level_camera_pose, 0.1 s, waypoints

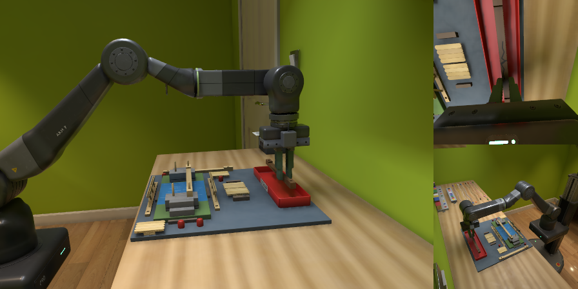R 157 239 739, 1 100 0, 99 -1 10, 12. Base. Camera 1148, -1 21 98, 100 4 0
R539560435501600500599499510012 B500500500

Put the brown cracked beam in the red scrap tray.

R539564435500600500599500511000 B500499499
